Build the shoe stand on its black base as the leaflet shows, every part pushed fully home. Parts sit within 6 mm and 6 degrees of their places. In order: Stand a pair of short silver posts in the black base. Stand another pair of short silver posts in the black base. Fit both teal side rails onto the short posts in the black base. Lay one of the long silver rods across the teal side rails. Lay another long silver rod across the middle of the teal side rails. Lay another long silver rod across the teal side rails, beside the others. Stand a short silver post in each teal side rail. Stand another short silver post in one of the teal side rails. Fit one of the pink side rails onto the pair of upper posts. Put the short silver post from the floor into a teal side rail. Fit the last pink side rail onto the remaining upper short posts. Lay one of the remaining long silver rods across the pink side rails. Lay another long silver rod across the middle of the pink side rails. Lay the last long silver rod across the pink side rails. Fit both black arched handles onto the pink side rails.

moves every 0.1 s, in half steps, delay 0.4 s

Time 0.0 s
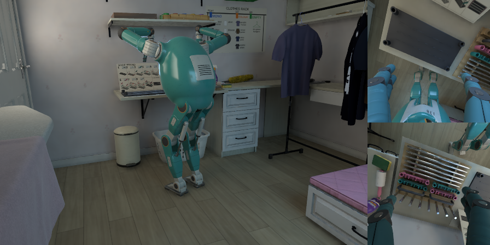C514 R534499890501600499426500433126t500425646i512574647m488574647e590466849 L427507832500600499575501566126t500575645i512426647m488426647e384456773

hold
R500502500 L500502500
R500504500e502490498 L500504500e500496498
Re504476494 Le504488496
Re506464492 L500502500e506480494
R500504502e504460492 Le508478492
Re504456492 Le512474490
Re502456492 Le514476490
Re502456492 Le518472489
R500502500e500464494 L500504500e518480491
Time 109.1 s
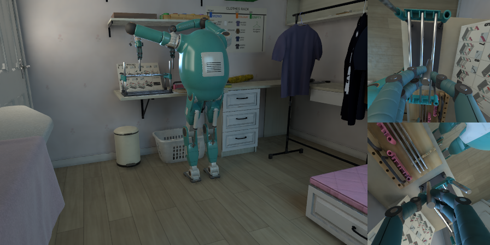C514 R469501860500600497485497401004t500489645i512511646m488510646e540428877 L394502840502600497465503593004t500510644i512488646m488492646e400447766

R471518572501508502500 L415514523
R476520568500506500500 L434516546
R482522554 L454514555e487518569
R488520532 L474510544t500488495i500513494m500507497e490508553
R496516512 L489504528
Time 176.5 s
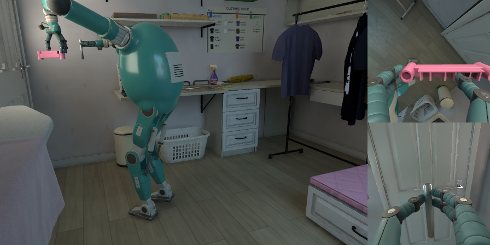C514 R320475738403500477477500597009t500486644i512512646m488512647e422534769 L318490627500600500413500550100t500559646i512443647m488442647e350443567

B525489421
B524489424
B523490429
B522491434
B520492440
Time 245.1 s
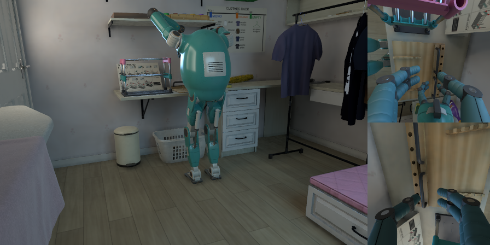C514 R513530899491597521535522409033t500474645i512525647m488525647e588447898 L490502879492598520465478591034t500526645i512475646m488475647e439416827

R550540551504500501500 L489592552e518552545
R550542551 L483594548
R550540549502502499500 L481594546502500501500
R549540547502502499500 L481592546
R542534541 L483582539
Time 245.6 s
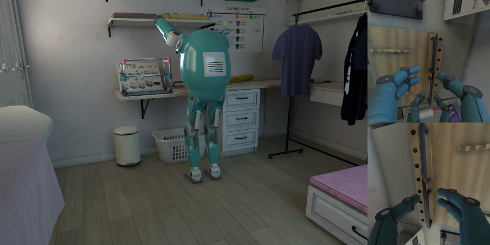C514 R527542913490597523535525410033t500474645i512525647m488525647e600453899 L493525896491597522465476591034t500526645i512475646m488475647e448429844

R533526533502500499500e517510495 L485570531502500499500
R522516521e510502497 L491548521
R513510511 L496528509
R505508503 L499516502
hold
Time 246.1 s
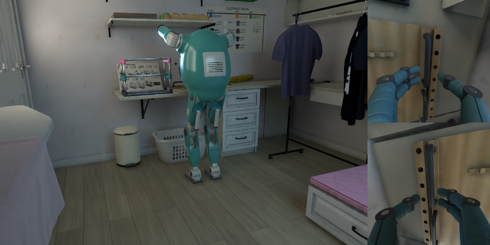C514 R538551925490597524535526410033t500474645i512525647m488525647e608458898 L489549907491597523465475591034t500526645i512475646m488475647e451447853

R500500500
hold
R500500500
hold
hold
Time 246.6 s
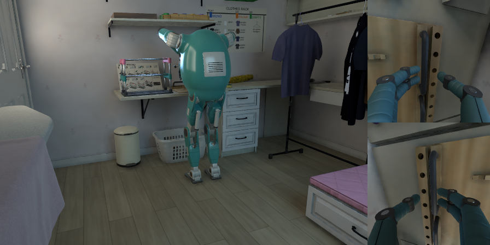C514 R540553926490597524534526410033t500474645i512525647m488525647e609459898 L488552908491597524466475590034t500526645i512475646m488475647e451450854

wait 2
R502516499t500505500i500495500m500495500 L504514499502502501500t500496500i500504500m500505500
R506532498 L506528498
R504538499t500505500i500495500m500494500 L504534499t500496500m500505500
R502532501t500505500i500495500m500494500 L501530502t500496500i500504500m500505500
R500524500t500505500i500495500m500494500 L500524500t500496500i500504500m500505500
R500518500t500505500i500495500m500494500 L500516500t500496500m500505500
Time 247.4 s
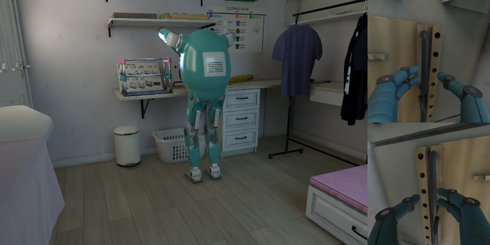C514 R540555926491597524535526410029t500476645i512523647m488523647e609461898 L489554908491596525467474590030t500524645i512477646m488477647e452451855

R500508500500498500500t500505500i500494500m500494500 L500508500t500496500i500504500m500505500
Rt500505500i500494500m500494500 Lt500496500i500504500m500505500
Rt500499500i500494500m500499500 Lt500496500m500505500
Rt500506498i500496498m500495498 Lt500501501i500504501m500500499
Rt500517492i500489494m500487494 Li500504500m500500499
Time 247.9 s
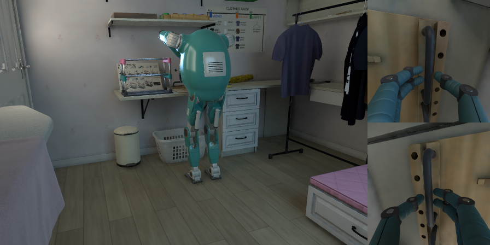C514 R540562926490597524535526410015t500484645i512516647m488515647e608464899 L489561908491596525466474590018t500518645i512482646m488484647e453455856

Rt500527486i500482491m500481491 Lt500501500i500504501
Rt500527485i500480490m500479490 Lt500493498i500503499m500504499
Lt500482493i500510496m500512496
Lt500474487i500518491m500519492
Lt500473486i500520490m500520491
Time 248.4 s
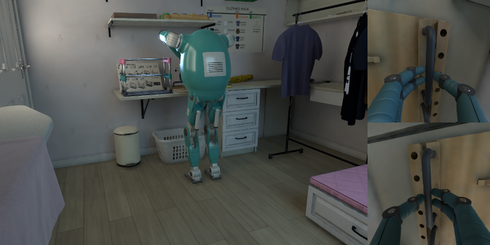C514 R541562926490597524535526410011t500485645i512513646m488512647e608464899 L489561908491596525466474590014t500518646i512487647m488486646e453455856

Lt500474486i500521490m500521491
hold
hold
R500490500 L500484500
R500480500 L500466500e498472492
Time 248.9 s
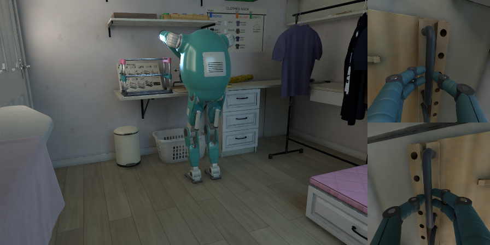C514 R541562926490597524535526410009t500486645i512513646m488512647e608465899 L489561908491596525466474590010t500514645i512487647m488488646e453455856

R500464500 L501438498e496452486
R499452498 L503418489500496500500e493440479
R497440497500496500500 L509404477500490500500e491432473
R492430494500490500500 L514398467500484500500e494426469
R489430488499484498500 L515398461499480498500e497428466
R484430486499478498500 L517398461499476498500e501430463
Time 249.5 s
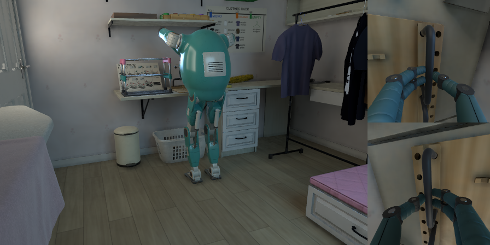C514 R541555926490597524535526410009t500486645i512513646m488512647e610460898 L490549907490596525466473590010t500514645i512487647m488488646e452446853

R478432481500476500500 L517398461498474501500e506432461
R475440475500476500500 L516400459498476501500e504438460
R470442473502474499500 L512398458499476498500e503438454
R465444470501474498500 L503400456499474498500
R462448464499474498500 L491404451500474500500
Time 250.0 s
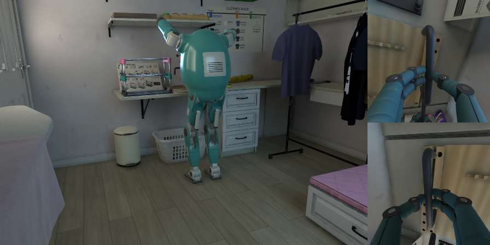C514 R537536923487597522549526417009t500486645i512513646m488512647e612450895 L493521897486596523449473582009t500514645i512487647m488488646e451426843

R459452463500476500500 L478408446500476500500
R457456462500476500500 L461418444500476500500
R456458460500474500500e475478498 L446426442499474498500
R454462458500474500500e468476498 L429440442499474498500
R454464458500476500500 L419454442500476500500
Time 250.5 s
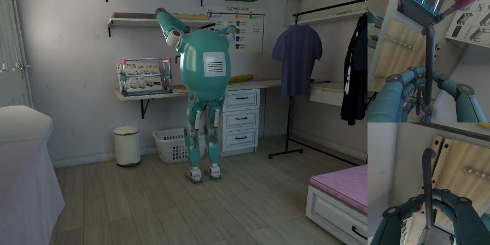C514 R528521914483597520568526431009t500486645i512513646m488512647e609443894 L493494884482596520431473567009t500514645i512487647m488488646e449411828

R452466457500476500500 L411468444498476501500
R452466457502474499500 L406476448498474501500e429524434
R452470457502474499500 L403486451500474500500
R451470455500474500500 L401492451501474502500
R451472455500474500500 L401494451501476502500i500521490m500521490e437548434
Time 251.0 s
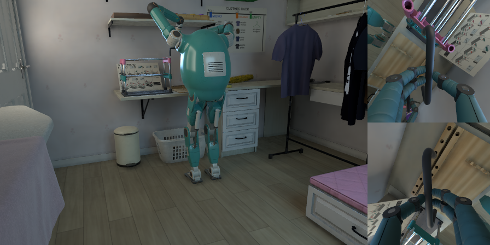C514 R515511903479597515582526449009t500486645i512513646m488512647e601438894 L473479868479597516417474549009t500514645i512487647m488488646e433407808

R452470457500476500500 L399492454500476500500e439556433
R451470455500476500500 L397494454500474500500
R451468455502474499500 L399494452501474502500
R453470454502474499500 L401496451499474502500
R452470457500474500500 L401494453500474500500
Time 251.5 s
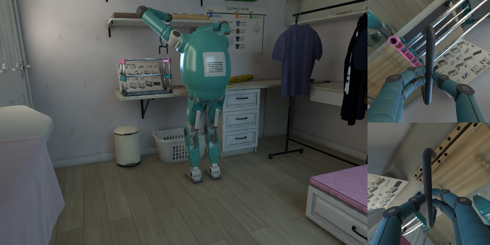C514 R502503890476597510592526471009t500486645i512513646m488512647e590435893 L446476854476597511408474529009t500514645i512487647m488488646e415419789

R452470457500476500500 L399494454500476500500
R452470457500476500500t500525487m500478490 L399494452501476502500
R453470454502474499500 L401494451501476502500
R451470455502474501500e452486481 L401494453501474502500
R452470457501476502500 L401494453499474502500
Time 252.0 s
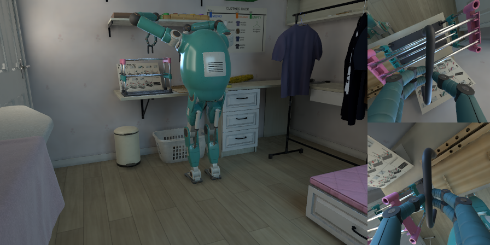C514 R489495878475597505596526494009t500486645i512513646m488512647e577432891 L419475841475597506403475506009t500514645i512487647m488488646e406434770

R452470457500476500500 L399494452499474502500
R452470457500474500500 L399494452501476502500
R451472455501474502500 L401496453501476502500
R452476459502478501500 L407502460501480502500
R452480465502482501500 L416508472501484502500
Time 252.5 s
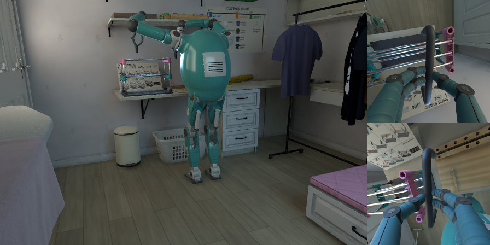C514 R476487866474597500595525517009t500486645i512513646m488512647e564430886 L392473828474596500405474483009t500514645i512487647m488488646e404445760

R459490476500490500500 L440524493501490502500
R465498486500494500500 L466536511501494502500
R479504497 L485532514
R488506503 L496522509
R497506503 L501510504
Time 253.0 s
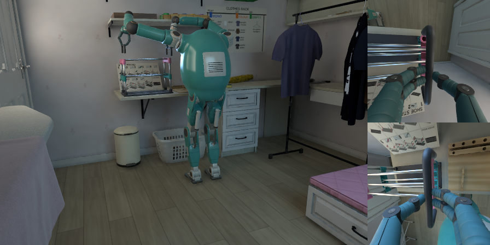C514 R463481856474597496590525534009t500486645i512513646m488512647e550429879 L369475819474597496409474467009t500514645i512487647m488488646e404448757

L502504501t500475487m500522489
hold
L500500500
hold
hold
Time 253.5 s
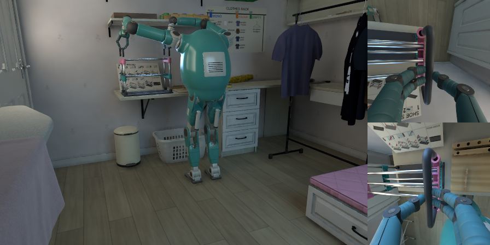C514 R460482855474597496590526536009t500486645i512513646m488512647e547431878 L367481822474596496410474466009t500514645i512487647m488488646e404448757

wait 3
R502508501496498501500 L500510500501498498500
R505514503493496504500 L500520500500498494500
R503518503492496502500 L498522501
R501518504 L499518502498500499500
R499520502496500499500 L501520502498500499500
R500520500 L501520502498500499500
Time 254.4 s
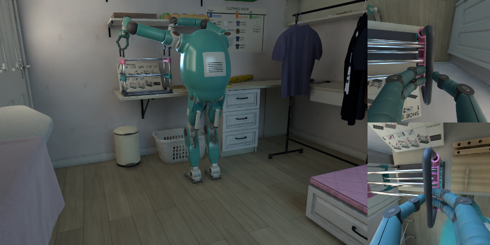C514 R460484856473596493589528536009t500486645i512513646m488512647e548432880 L367483821476597496410476465009t500514645i512487646m488488646e404448757

R500522500 L498520501498502499500
R499522498 L498524499
R499528498499500498500 L495530497
R497524497 L497530495
Lt500473485i500519491m500519491
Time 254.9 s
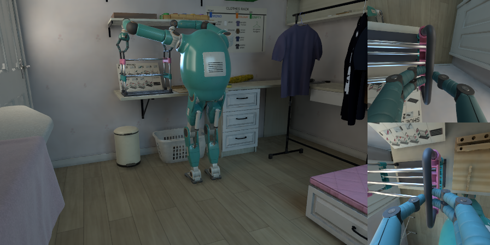C514 R460488856473596489589529536009t500486645i512512646m488512647e549436882 L367487822477597494409476466009t500514645i512488646m488488646e404448757

R496506499 L494528493
hold
hold
L497518497496498501500
L500512500495498503500
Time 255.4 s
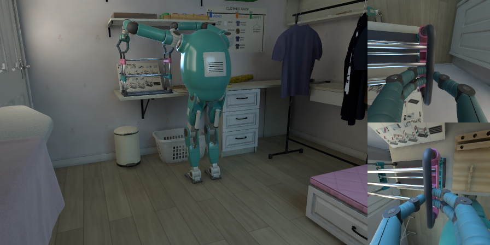C514 R461492855473596489589529536009t500486645i512513646m488512647e548438883 L367489822476597495409476466009t500515645i512489645m488489645e404449757

L500512500497500505500
L499512498499500504500
L501514498
L499518498
L497518497
L497516497
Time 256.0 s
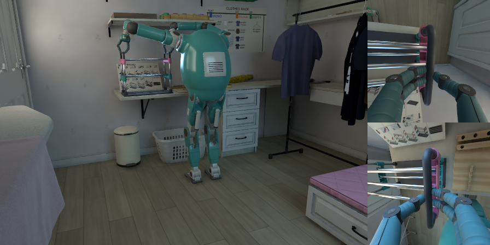C514 R460492855473596489589529536009t500486645i512513646m488512647e548438883 L367489822473596493410472466009t500515644i512489645m488489645e404449757

hold
L495510497
hold
hold
R496506499 L495510495
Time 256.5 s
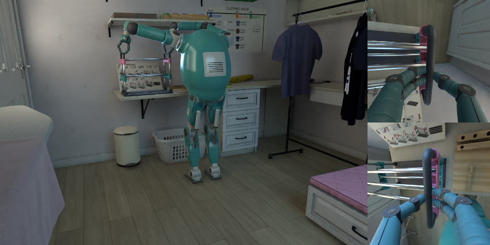C514 R460492855473596489589529536009t500486645i512513646m488512647e548437883 L368491822472596492410471466010t500515644i512489645m488489645e404449756

R494508500 L493510496499498496500
R494508500 L490510494
R494508500499500498500 L490510494501500496500
L492510494
R495508497
L495512495
Rm500478489
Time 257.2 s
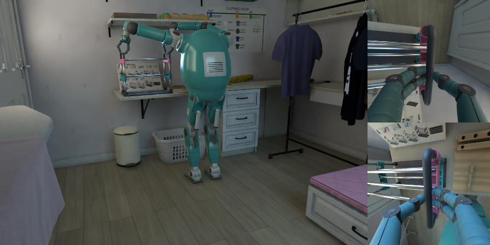C514 R460492855473596489589529536009t500486645i512512646m488512647e547438882 L367491822473596492410472466009t500515644i512489646m488489645e404449756

Lt500474487i500520491m500520491
hold
Rt500519491i500485493m500483492 L495510497t500480491i500515494m500515494
R498506501t500507497i500495498m500494498 L495508497t500493497i500505498m500505498
R498502501t500499500i500501500m500501500 L498504499t500501500i500499500m500499500
R500500500t500498500i500502500m500502500 L500502500t500502500i500498500m500498500
R500498500t500498500i500503500m500504500 L500500500t500503500i500497500m500497500
Rt500497500i500504500m500504500 Lt500504500i500497500m500497500
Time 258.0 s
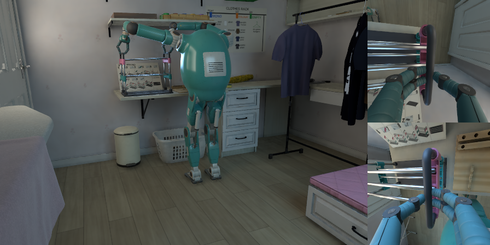C514 R459492855473596489589529535010t500485645i512512646m488512646e547438882 L367491822474596493410473466010t500515644i512488646m488488645e404449756

R500498500t500490500i500510500m500511500 L499498498t500509500i500489500m500490500
R499494498t500492500 L499494498t500507501i500488500m500488501
R501488496 L501488496i500491500m500491501
R502480491m500503500 L504480493i500497501m500497501
R507472488 L503472487t500501500
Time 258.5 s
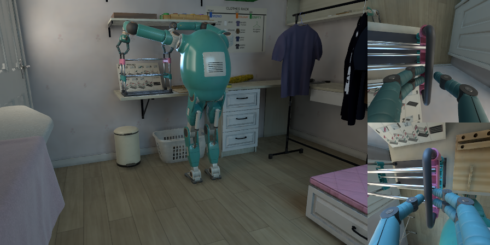C514 R460492855474596489589528536018t500481645i512517646m488516647e547437882 L367491822475596493410474466019t500519645i512484646m488484646e404449756

R524468488498500501500 L492468475i500501500m500501500
R543468489 L474468465
R561472497 L456472458
R573478504 L443480455
R570486509 L442488459
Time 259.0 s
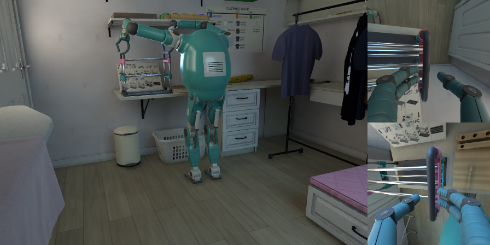C514 R461486853474596489589528536033t500474645i512524646m488525647e549434881 L367485819475596493410474466034t500526645i512474647m488475647e405449755

R560492509 L448492468
R539498508 L464496480499500502500
R520502505 L482500492
R507502502 L493500498
R501500502
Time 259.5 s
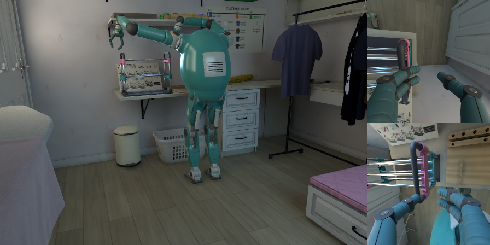C514 R478480853473596489589529535033t500474645i512524646m488525647e565430887 L354479808475597493410474466034t500526645i512475646m488475647e405450753

hold
L500502500
hold
hold
hold
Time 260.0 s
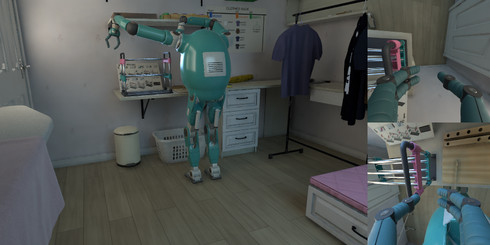C514 R482480854474596488589529535033t500474645i512524646m488525647e567430888 L350479806474596493410473466034t500526645i512475646m488475647e405450753

hold
hold
hold
hold
hold
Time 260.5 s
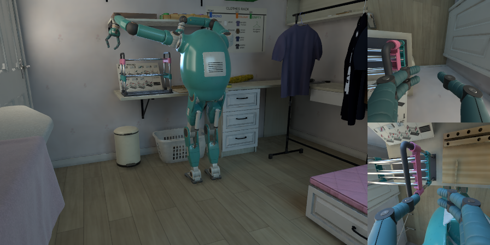C514 R482480854474596488589529535033t500474645i512524646m488525647e567430888 L350479806474596493410473466034t500526645i512475646m488475647e405450753

hold
hold
hold
hold
hold
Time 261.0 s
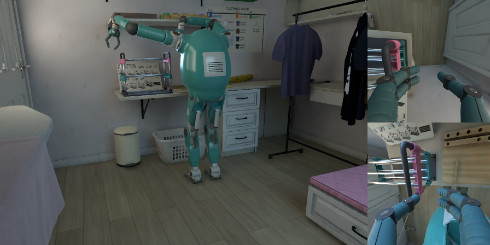C514 R482480854474596488589529535033t500474645i512524646m488525647e567430888 L350479806474596493410473466034t500526645i512475646m488475647e405450753

done
